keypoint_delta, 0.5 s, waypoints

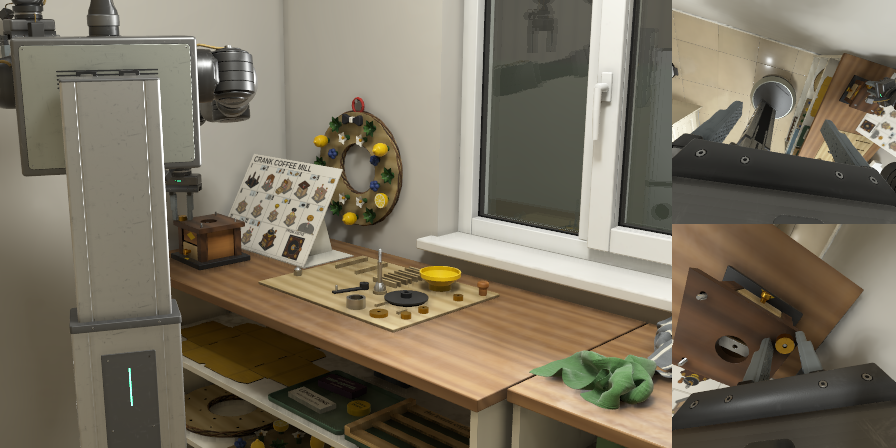R -448 534 2405, 0 100 0, -99 0 11, 33. L -731 102 2083, 0 100 0, 72 0 69, 110. Base. Camera 666, 0 23 97, 100 1 0

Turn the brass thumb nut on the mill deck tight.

R500500501482500545517500453 L500500501 B500500500
